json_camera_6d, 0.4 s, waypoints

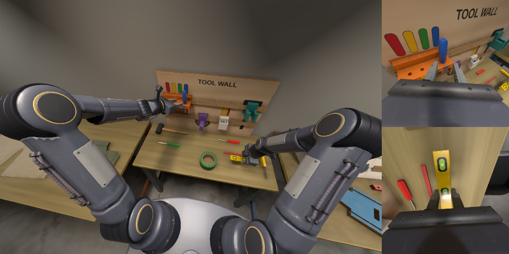R 319 200 776, -12 51 85, -16 84 -52, 29. L -71 -136 705, 60 -28 75, 75 52 -40, 37. Base. Camera 1548, 0 -65 -76
{"right": {"position": [0.319, 0.200, 0.776], "rotation": [0.980, 0.197, 0.022, -0.157, 0.837, -0.524], "gripper": 0.029}, "left": {"position": [-0.071, -0.136, 0.705], "rotation": [0.278, -0.804, -0.525, 0.752, 0.523, -0.403], "gripper": 0.037}, "base": [0.000, 0.000, 0.000]}

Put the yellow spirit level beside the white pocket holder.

{"right": {"position": [0.284, 0.118, 0.771], "rotation": [0.816, 0.560, 0.141, -0.518, 0.818, -0.252], "gripper": 0.000}, "left": {"position": [-0.092, -0.073, 0.722], "rotation": [0.621, -0.705, -0.343, 0.600, 0.709, -0.371], "gripper": 0.037}, "base": [0.000, 0.000, 0.000]}
